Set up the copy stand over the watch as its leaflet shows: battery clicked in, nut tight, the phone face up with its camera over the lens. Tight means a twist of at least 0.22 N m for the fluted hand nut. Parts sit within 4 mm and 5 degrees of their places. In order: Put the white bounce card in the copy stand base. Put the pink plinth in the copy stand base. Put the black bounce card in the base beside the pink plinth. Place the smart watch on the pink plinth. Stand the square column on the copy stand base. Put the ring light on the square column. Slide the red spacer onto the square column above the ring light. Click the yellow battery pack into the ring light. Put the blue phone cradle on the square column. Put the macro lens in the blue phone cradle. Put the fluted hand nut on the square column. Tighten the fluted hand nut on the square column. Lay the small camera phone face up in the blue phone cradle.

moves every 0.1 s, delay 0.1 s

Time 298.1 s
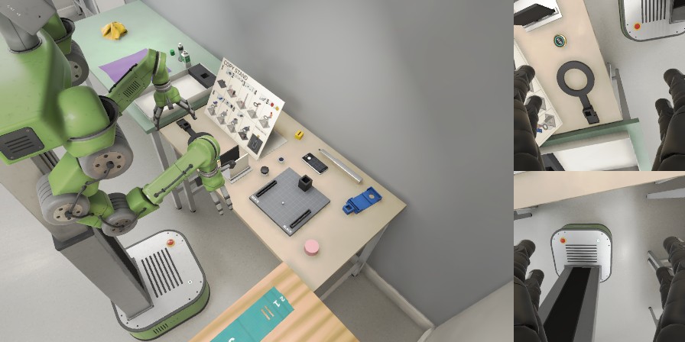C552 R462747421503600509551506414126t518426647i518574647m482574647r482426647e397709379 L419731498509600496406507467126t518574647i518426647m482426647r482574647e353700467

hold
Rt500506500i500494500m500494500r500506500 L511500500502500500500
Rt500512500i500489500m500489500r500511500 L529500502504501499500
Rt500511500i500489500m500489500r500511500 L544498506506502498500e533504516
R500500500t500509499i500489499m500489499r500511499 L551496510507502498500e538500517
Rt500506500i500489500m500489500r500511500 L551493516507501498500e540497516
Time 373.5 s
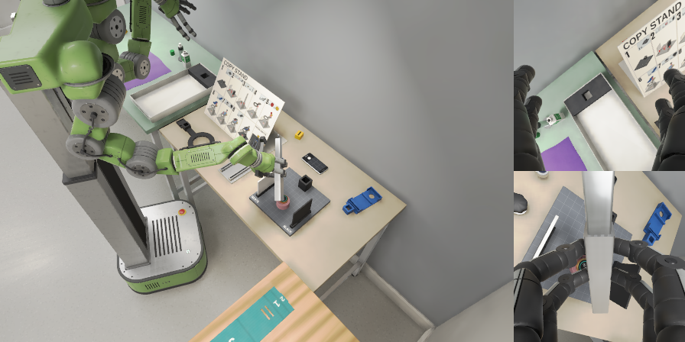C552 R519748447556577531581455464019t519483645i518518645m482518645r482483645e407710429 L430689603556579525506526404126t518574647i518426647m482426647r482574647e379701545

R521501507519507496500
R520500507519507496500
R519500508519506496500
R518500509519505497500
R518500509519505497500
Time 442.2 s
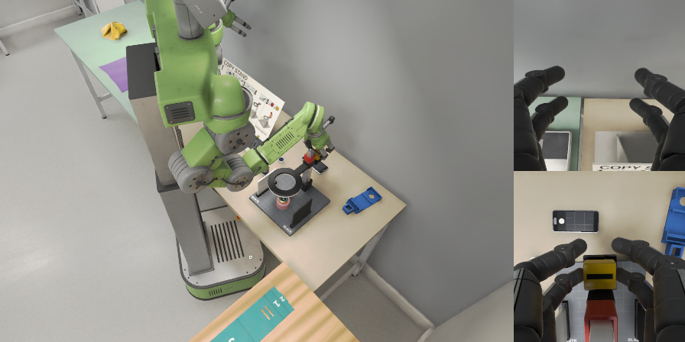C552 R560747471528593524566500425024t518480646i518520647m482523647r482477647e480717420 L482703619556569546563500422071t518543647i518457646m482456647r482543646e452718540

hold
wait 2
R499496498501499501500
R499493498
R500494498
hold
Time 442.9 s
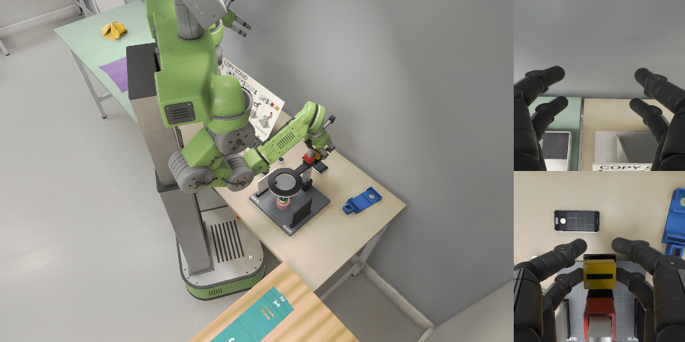C552 R560746471527593525566501425024t518480646i518520647m482523647r482477647e481717421 L482703619556569546563500422071t518543647i518457646m482456647r482543646e452718540

R500502500
R500506500
R499507499
R499507499
R499507499
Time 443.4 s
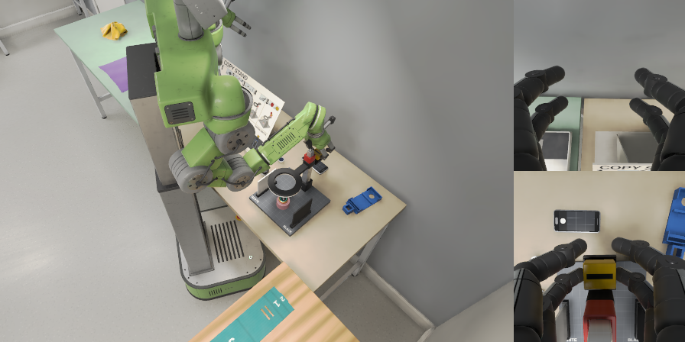C552 R561747471527593525566501425024t518480646i518520647m482523647r482477647e481717421 L482703619556569546563500422071t518543647i518457646m482456647r482543646e452718540

R500507499
R500507499
R499507499
R499506499
hold
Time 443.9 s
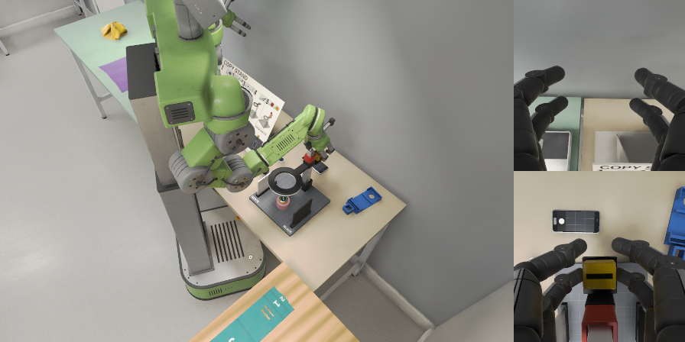C552 R561750472527593526566501425024t518480646i518520647m482523647r482477647e480718420 L482703619556569546563500422071t518543647i518457646m482456647r482543646e452718540

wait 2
R498507498
R498508498e498506499
hold
R498509498
hold
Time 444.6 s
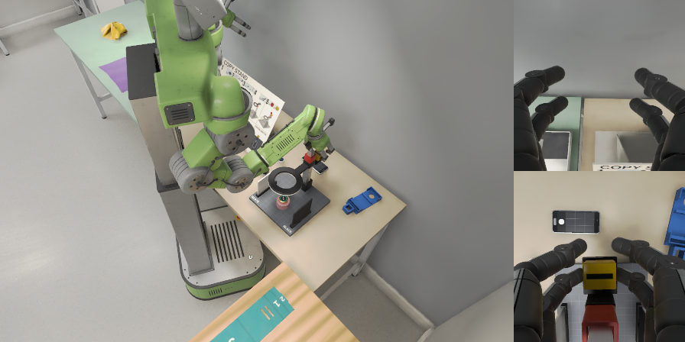C552 R561750472528593526566501425024t518480646i518520647m482523647r482477647e481719421 L482703619556569546563500422071t518543647i518457646m482456647r482543646e452718540

R498508497
R498505497
R498502497
R499500498
R499498498
R498497498
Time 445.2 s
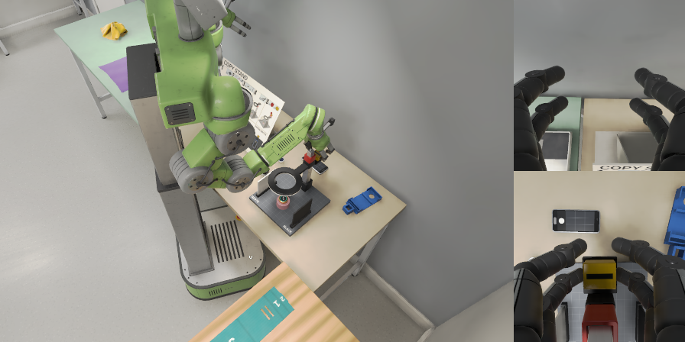C552 R561749471527593525566501425024t518480646i518520647m482523647r482477647e481719421 L482703619556569546563500422071t518543647i518457646m482456647r482543646e452718540

R499497498
R499497499
R499497499
hold
hold
Rt500496500i500503500m500465482r500535482
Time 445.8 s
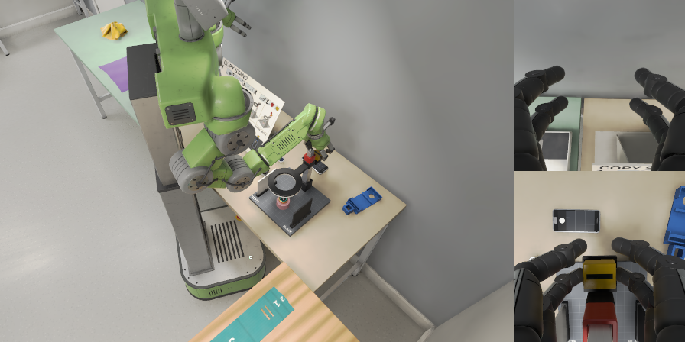C552 R561749471527593525566501425024t518480646i518520647m482523647r482477647e481718421 L482703619556569546563500422071t518543647i518457646m482456647r482543646e452718540

Rt500491500i500509500m500471485r500529485
Rt500486501i500514500m500478488r500523488
Rt500489500m500480488r500520488
Rm500482490r500518490
R499500498m500483492r500516492
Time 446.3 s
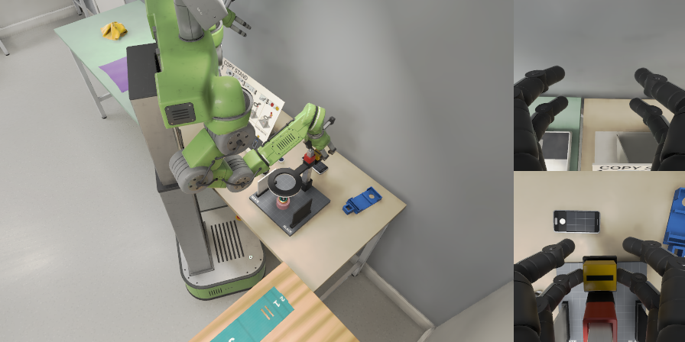C552 R561748471527593526566501425050t518467647i518533647m482523644r482477644e481718421 L482703619556569546563500422071t518543647i518457646m482456647r482543646e452718540

Rm500485494r500514494
Rm500487495r500513495
Rm500490497r500511496
Rm500492498r500509498
Rm500494499r500507499
Rm500495499r500505499
Rm500497500r500503500
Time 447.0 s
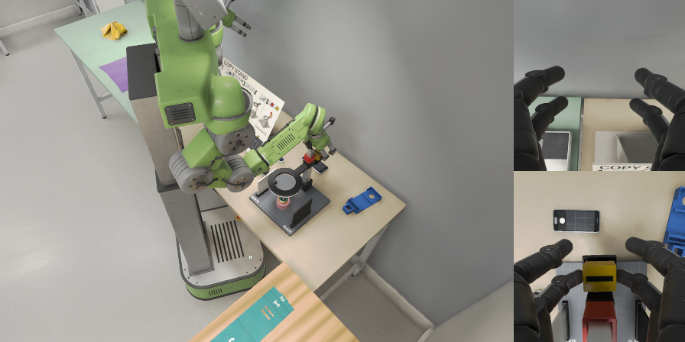C552 R561748471527593525566501425053t518466646i518535647m482524644r482476644e481718421 L482703619556569546563500422071t518543647i518457646m482456647r482543646e452718540

Rm500499501r500501500
Rm500501501r500500501
Rm500502501r500498501
Rm500504501r500496501
R499499499m500506501r500494501
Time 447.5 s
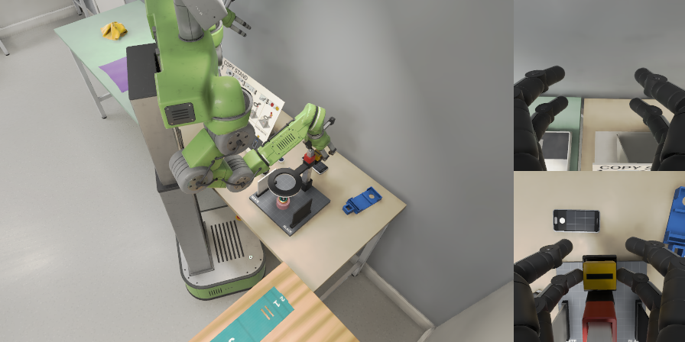C552 R561748471527593525566501425053t518466646i518535647m482526645r482474645e481718421 L482703619556569546563500422071t518543647i518457646m482456647r482543646e452718540

Rm500507501r500493501
Rm500506501r500494501
R500499499
hold
Rm500501500
R500500499499500501500t500501500i500497500m500497500r500502500
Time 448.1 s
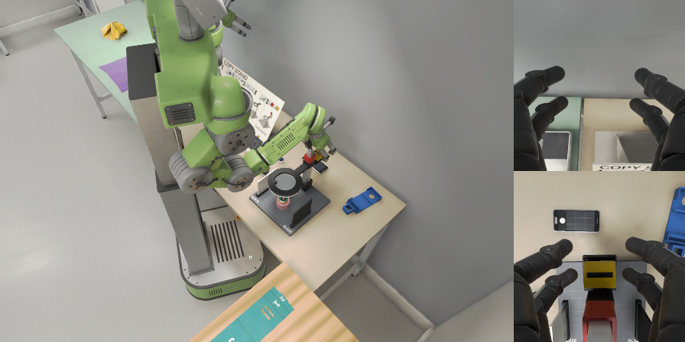C552 R561748471527593525566501425053t518466646i518535647m482534647r482466646e481718421 L482703619556569546563500422071t518543647i518457646m482456647r482543646e452718540

R500501500496500504500t500507499i500489498m500489498r500511498e512498507
R501501501493500507500t500502500i500497500m500497500r500503500e518498511
R502501501492501508500t500509499i500489498m500489498r500511498e521498513
R502500500494501506500t500498501i500504501m500505501r500495501
R500500500497500503500
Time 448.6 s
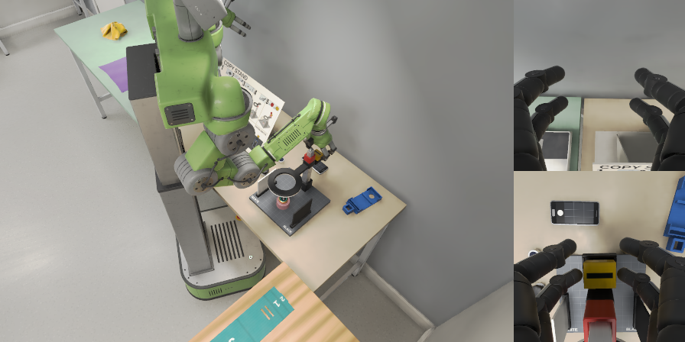C552 R561748471519597518566501425042t518470646i518528646m482528646r482473646e487717424 L482703619556569546563500422071t518543647i518457646m482456647r482543646e452718540

Rr500493501
Rm500503500
Rt500507500i500493500m500493500r500507500
Rt500512500i500489500m500488500r500512500
Rt500509498i500487497m500487497r500513498
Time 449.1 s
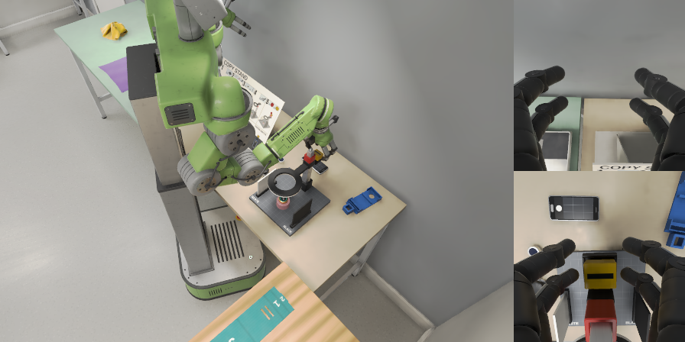C552 R561748471516597515566501425045t518469647i518531647m482531647r482469646e489716426 L482703619556569546563500422071t518543647i518457646m482456647r482543646e452718540

Rt500502500i500499500m500499500r500501500
Rt500502500i500498500m500500499r500499500
Rt500512496i500485495m500481494r500518494
Rt500524490i500468485m500465485r500535485
Rt500527486i500463479m500458478r500542478
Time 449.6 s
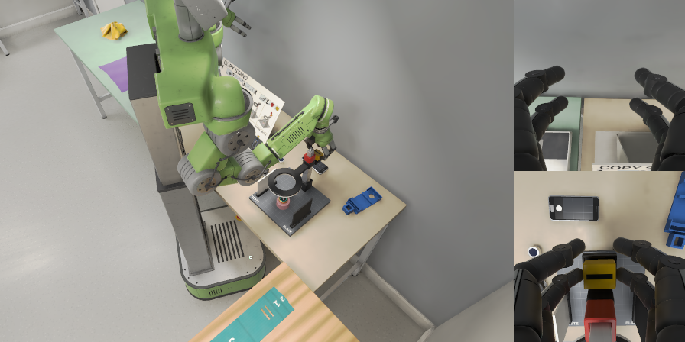C552 R561748471516597515566501425022t518481646i518519646m482524646r482476646e489716425 L482703619556569546563500422071t518543647i518457646m482456647r482543646e452718540

Rt500513494i500481490m500465483r500536483
Rt500487506i500517508m500497501r500504501
Rt500486506i500518508
Rm500496501r500505501
Rr500507499
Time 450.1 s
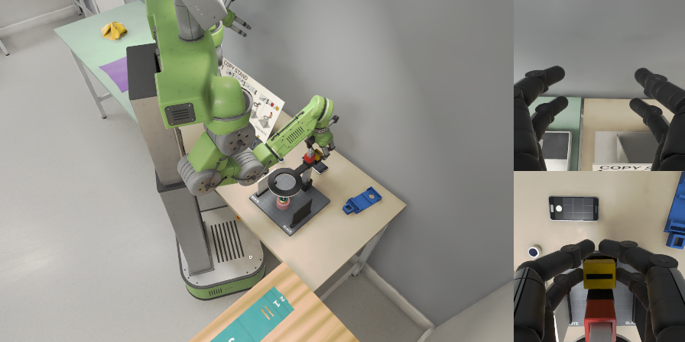C552 R561748472516597515566501425012t518484645i518512644m482524647r482476647e489716425 L482703619556569546563500422071t518543647i518457646m482456647r482543646e452718540

Rt500499500m500493499
Rm500492498r500508498
Rt500501500i500500501m500491498r500509498
Ri500499500r500510497
R500501499i500499500m500490497
Rm500489497r500511497
Rr500511497
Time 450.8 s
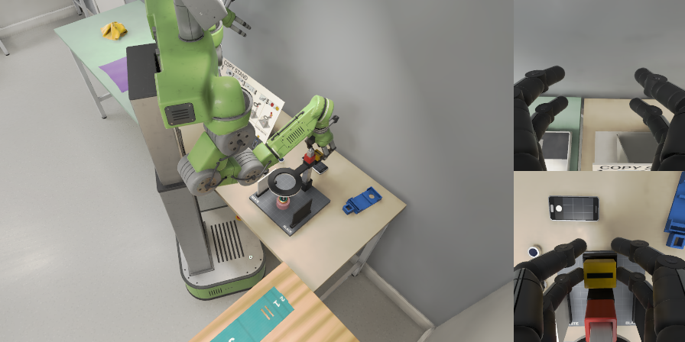C552 R561749472516597515566501425024t518480647i518520647m482524648r482476648e489716426 L482703619556569546563500422071t518543647i518457646m482456647r482543646e452718540

Rm500488496r500512496
Rm500487496r500513496
hold
R499496498502500498500m500486496r500514496
R499492498504500496500m500485495r500514495
R499492498507501493500r500515495
R498493499509501491500m500484495r500516495
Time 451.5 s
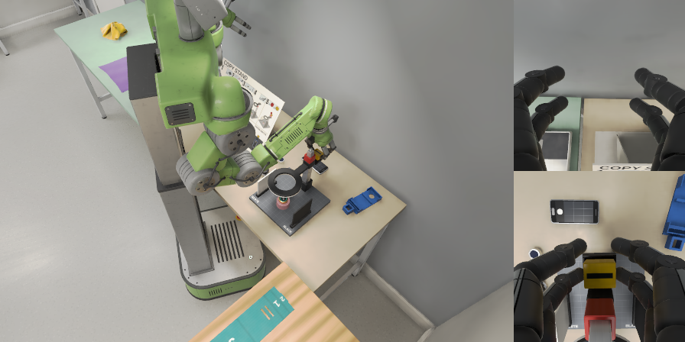C552 R561747471520596519566501425024t518480647i518520647m482524648r482477647e488717425 L482703619556569546563500422071t518543647i518457646m482456647r482543646e452718540

R498496498506500493500r500516495
Rm500483494r500517494
hold
Rm500482494r500518494
Rm500481494e497495499
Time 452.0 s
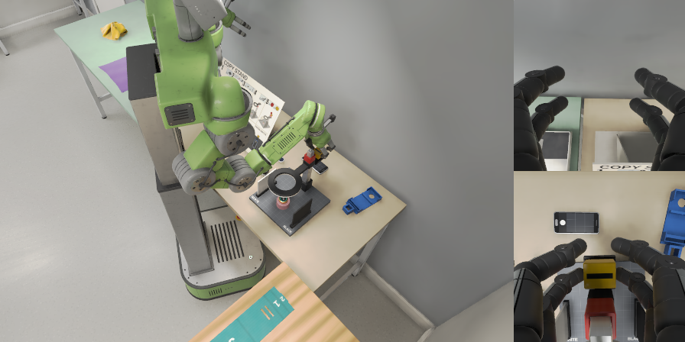C552 R561745471528593525566501425024t518480647i518520647m482523647r482477647e483720422 L482703619556569546563500422071t518543647i518457646m482456647r482543646e452718540

R499502499m500481493r500519493
R498505499m500480493r500520493
R499507498
R500506499m500479492r500521493
R500503499501501500500r500521492
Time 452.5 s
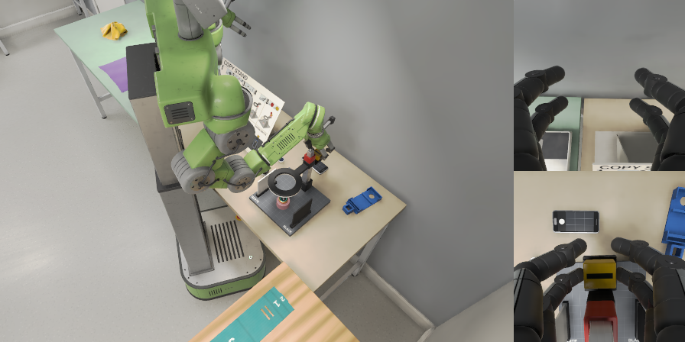C552 R561748471528593525566501425024t518480647i518520647m482523647r482477647e482719421 L482703619556569546563500422071t518543647i518457646m482456647r482543646e452718540

Rm500478492r500522492
hold
Rm500477491r500523492
Rr500523491e499495499
R500503499m500476491r500524491
R500506499501500500500
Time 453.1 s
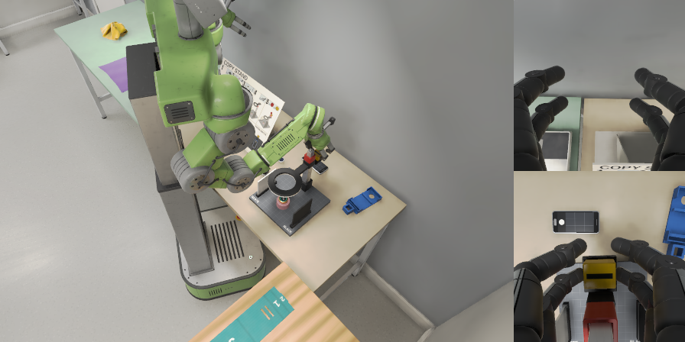C552 R561748471528593525565501424024t518480647i518520647m482523647r482477647e481719421 L482703619556569546563500422071t518543647i518457646m482456647r482543646e452718540

R500509499m500475490r500525490
R499509499
R499508499m500475490r500526490
R498508498500499501500m500474490
R499508498r500527490
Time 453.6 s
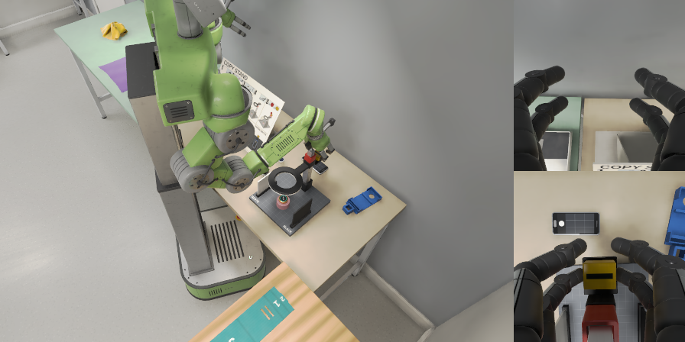C552 R561750472528592526565502424024t518480647i518520647m482523646r482477646e481719420 L482703619556569546563500422071t518543647i518457646m482456647r482543646e452717540

Rm500473490
R499505498r500528490
R498502498m500472490
R498499498
R499497498r500529489
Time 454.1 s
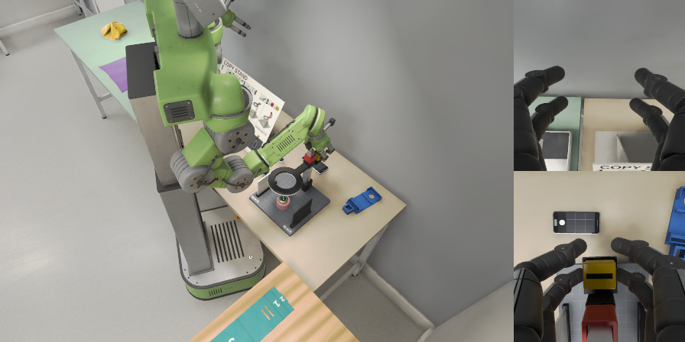C552 R561749471527593526566502424024t518480647i518520647m482523646r482477647e481719421 L482703619556569546563500422071t518543647i518457646m482456647r482543646e452718540

R499496499m500471490r500530489
R499496499m500471489r500530488
Rm500470489r500531488
R500498499m500469488r500531487
hold
Rm500469487r500532487
R500499500m500468487r500532486
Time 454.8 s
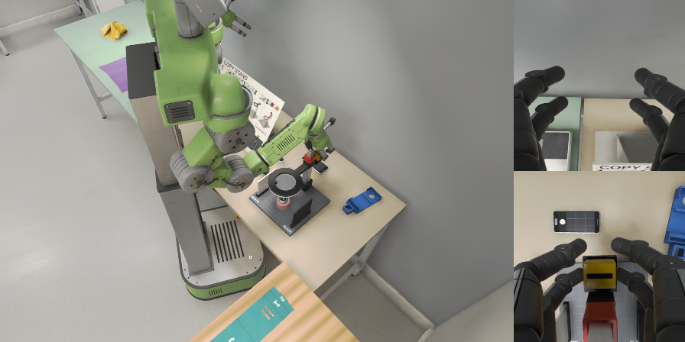C552 R561748471527593526566502424024t518480647i518520647m482523647r482477647e481719421 L482703619556569546563500422071t518543647i518457646m482456647r482543646e452717540

R500501500m500468486
R499503500r500533485
R499503499m500467486e500504500
Rm500467485r500534485e501504500
Rr500534484
Rm500466485
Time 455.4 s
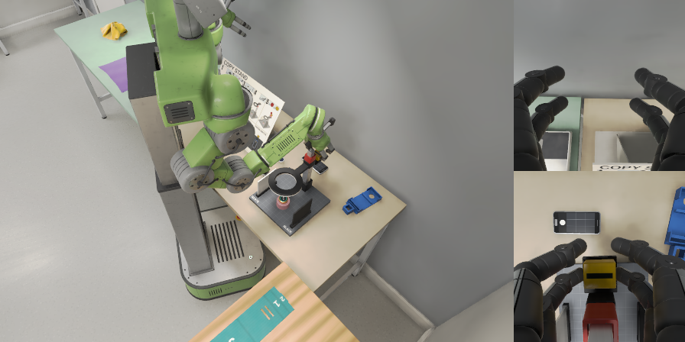C552 R561749471527592526566502425024t518480647i518520647m482523647r482477647e481720421 L482703619556569546563500422071t518543647i518457646m482456647r482543646e452718540

Rt500497500i500503500m500468485r500532484
Rt500492500i500508500m500474487r500527486
Rt500487500i500514500m500480489r500520489
Rt500488500m500483490r500518490
Rm500485492r500516491
Rm500487494r500514493
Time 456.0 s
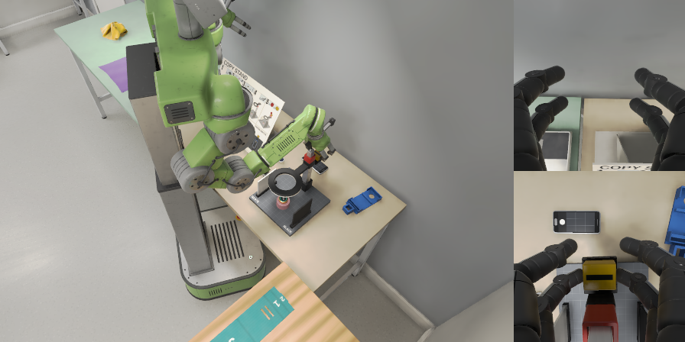C552 R561749471527593526566502425047t518468647i518531647m482523645r482477645e481720421 L482703619556569546563500422071t518543647i518457646m482456647r482543646e452718540

Rm500489496r500512495
Ri500501500m500491497r500510496
Rm500493498r500508498
Rm500495499r500506499
Rm500497500r500504499
Rm500498501r500502500
Rm500500501r500501501
Rm500502501r500499501
Rm500504501r500497501
Rm500505501r500496501
Rm500507501r500494501
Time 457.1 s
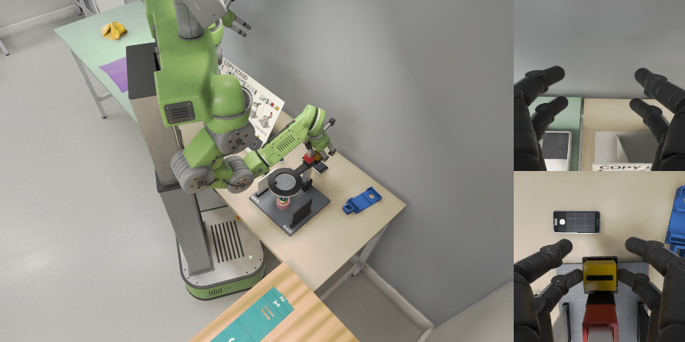C552 R561749471527593526566502425053t518465647i518534647m482527645r482474645e481720421 L482703619556569546563500422071t518543647i518457646m482456647r482543646e452718540

Rm500506501r500493501
Rm500505501r500494501
hold
hold
hold
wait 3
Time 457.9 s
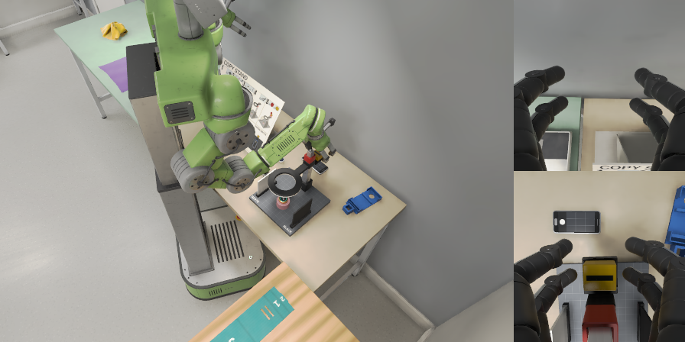C552 R561749471527593526566502425053t518465647i518534647m482534647r482466647e481720421 L482703619556569546563500422071t518543647i518457646m482456647r482543646e452718540

hold
R500488499498496500500t500495500i500505500m500505500r500494500
R501477499497492499500t500489500i500511500m500511500r500489500
R504475500495487499500t500488500i500513500m500513500r500487500
R508480499493483499500
R512483499493481500500
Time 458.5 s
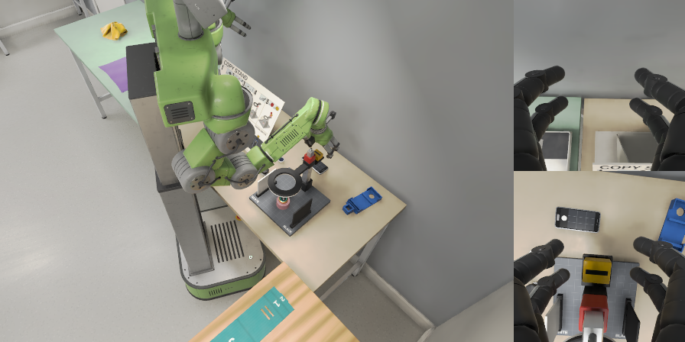C552 R562742471524594525575498434074t518455647i518545647m482545647r482455647e484716422 L482703619556569546563500422071t518543647i518457646m482456647r482543646e452718540

R515487498494481500500
R518491497494481499500
R518494497494481499500
R519497496494480500500
R519500495494481500500
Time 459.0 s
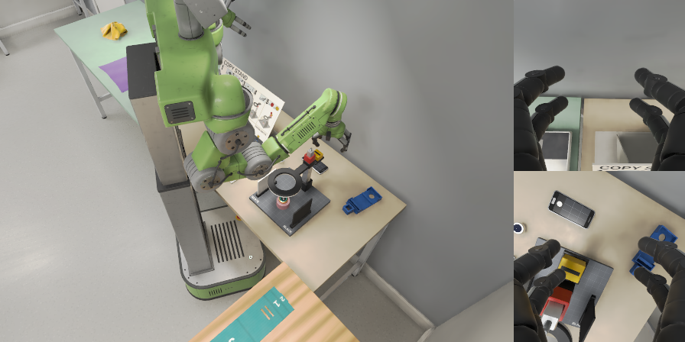C552 R570737470517596521593491465079t518453647i518548647m482548647r482452647e496711428 L482703619556569546563500422071t518543647i518457646m482456647r482543646e452718540

R518503495494481500500
R518505494495481500500
R517507494496480500500
R516508493496480500500
R515509492496481500500
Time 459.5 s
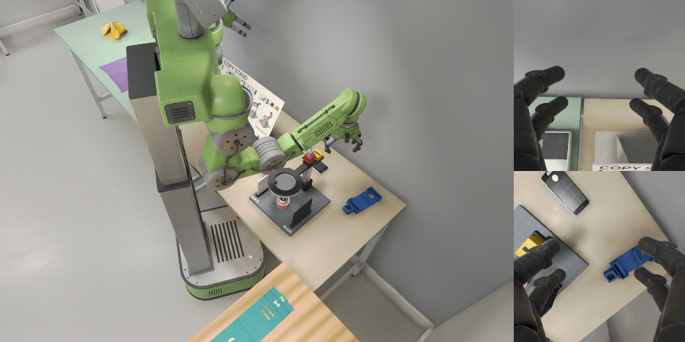C552 R580739468509598516600491501079t518453647i518548647m482548647r482452647e507709431 L482703619556569546563500422071t518543647i518457646m482456647r482543646e452718540

R514510492496481500500
R513511492496480500500
R513512492496480501500
R513512492497480501500e513497502
R512513492497481501500
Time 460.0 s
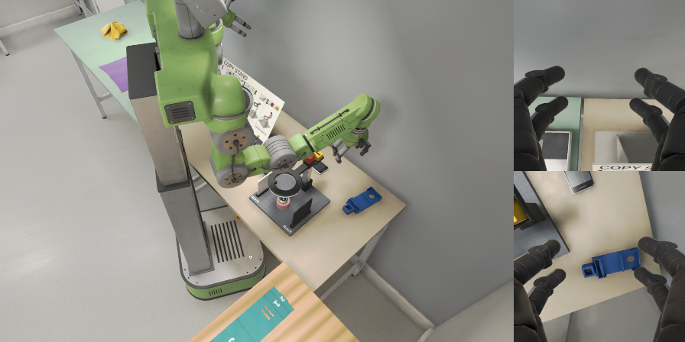C552 R587745464502599511593494536079t518453647i518548647m482548647r482452647e516709433 L482703619556569546563500422071t518543647i518457646m482456647r482543646e452718540

R510513490497481501500
R509515490497480501500
R509514490498480501500
R508514491498480502500
R508514491498480502500
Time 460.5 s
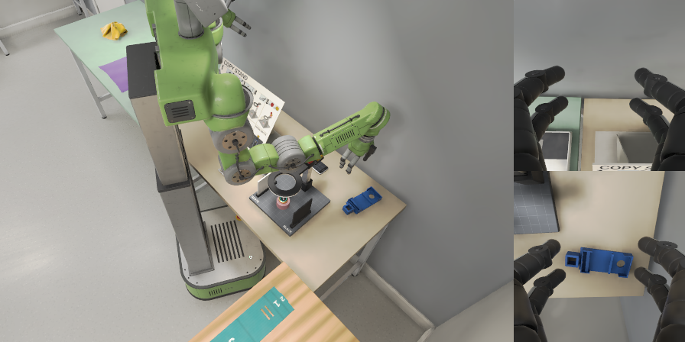C552 R593753459496600506575499567079t518453647i518548647m482548647r482452647e523710433 L482703619556569546563500422071t518543647i518457646m482456647r482543646e452717540

R507515490498480502500
R507515489499480502500
R506516489499481503500
R505516489499481503500
R504515489499480503500
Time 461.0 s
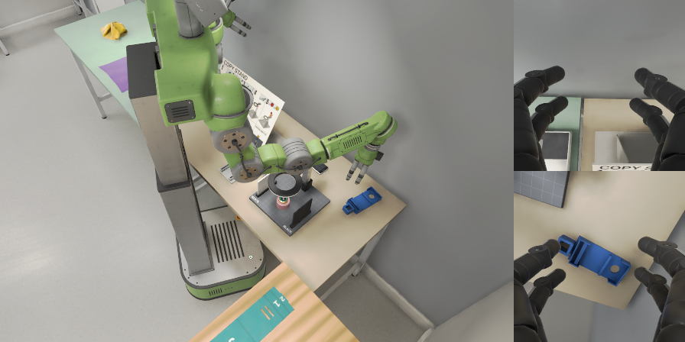C552 R596761454489599501546504589079t518453647i518548647m482548647r482452647e529712433 L482703619556569546563500422071t518543647i518457646m482456647r482543646e452717540

R504515489499480503500
R503515489499480503500
R502516489500480503500
R502515489500480503500
R501516488500481504500
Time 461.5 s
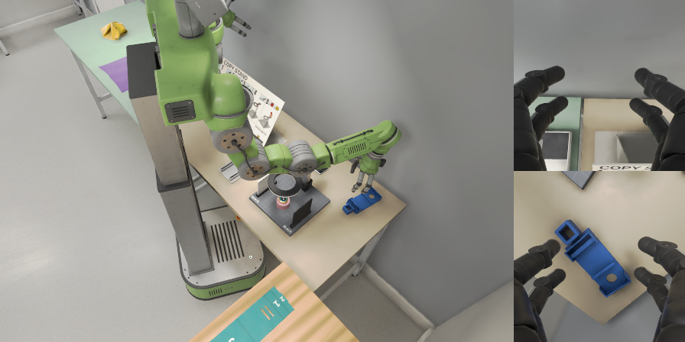C552 R598770448483598495511507599079t518453647i518548647m482548647r482452647e533715433 L482703619556569546563500422071t518543647i518457646m482456647r482543646e452717540

R500515488501481504500
R500515488501481504500
R499515487501480505500
R497515487501480505500
R496514487501481505500
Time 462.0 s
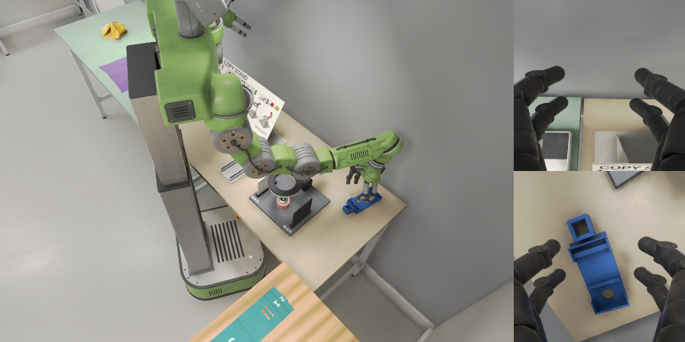C552 R598778442477597490475504597079t518453647i518548647m482548647r482452647e536718432 L482703619556569546563500422071t518543647i518457646m482456647r482543646e452717540

R496513487501481505500
R495512487501482505500
R496508491501489503500
R498502496500496501500
hold
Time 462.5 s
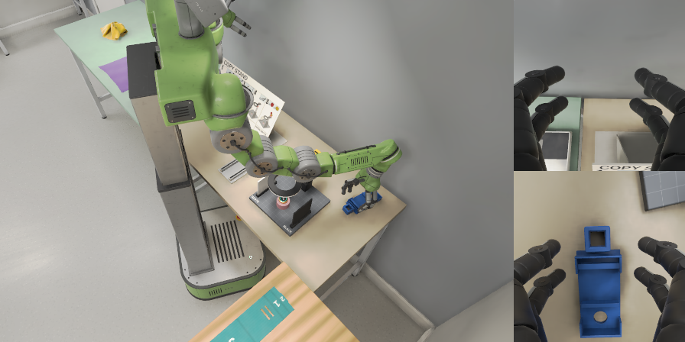C552 R596784437473595485450499587079t518453647i518548647m482548647r482452647e537720431 L482703619556569546563500422071t518543647i518457646m482456647r482543646e452717540

hold
hold
hold
R500510499
R500521498
R500525498
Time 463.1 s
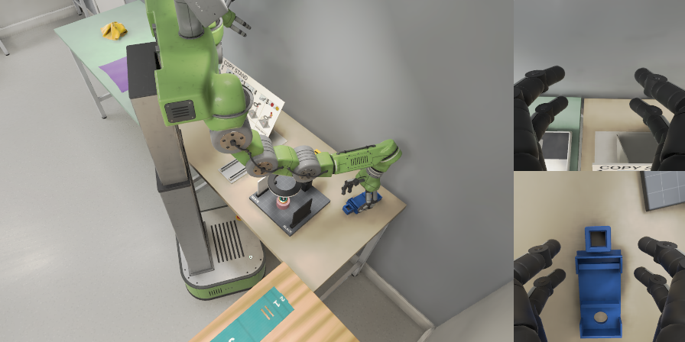C552 R596785437473595485450500587079t518453647i518548647m482548647r482452647e537720431 L482703619556569546563500422071t518543647i518457646m482456647r482543646e452717540

R500521499
R499512499
hold
R499501499t500503500i500498500m500497500r500503500
Rt500505500i500495500m500495500r500505500
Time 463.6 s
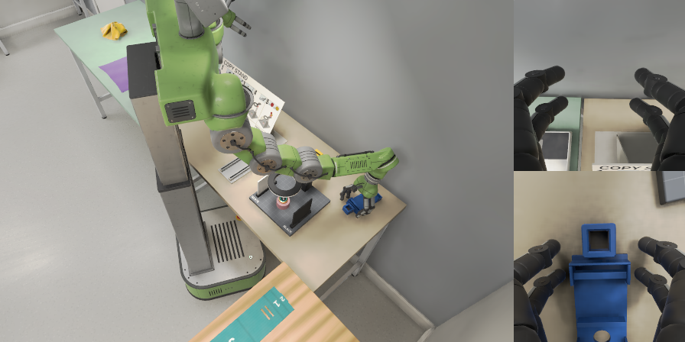C552 R596794437473595485450500587079t518453647i518548647m482548647r482452647e538721431 L482703619556569546563500422071t518543647i518457646m482456647r482543646e452717540

hold
Rt500503500i500495500m500495500r500505500
Rt500504500i500495500m500495500r500505500
Rt500504500i500495500m500495500r500505500
Rt500504500i500495500m500495500r500505500
